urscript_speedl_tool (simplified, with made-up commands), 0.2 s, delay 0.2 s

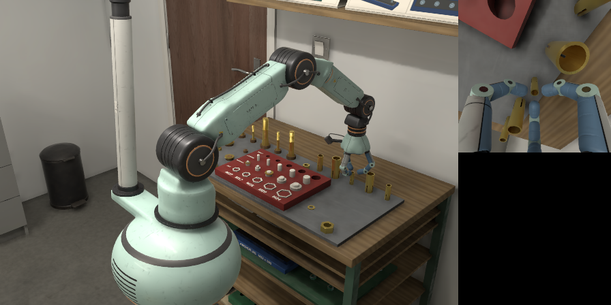R 401 805 1466, 1 100 1, 75 -1 66, 25, tips 0 -21 132, 18 11 132, -18 10 132. Base. Camera 1681, -1 44 90, 100 3 0

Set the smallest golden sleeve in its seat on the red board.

speedl(in_tool([0.001, 0.000, 0.026, 0.00, 0.00, 0.00]), a=5)
rq_move(225)
set_thumb([0.000, 0.026, 0.000])
set_index([-0.019, -0.015, 0.001])
set_middle([0.021, -0.010, 0.000])
set_base([0.000, 0.000, 0.00])
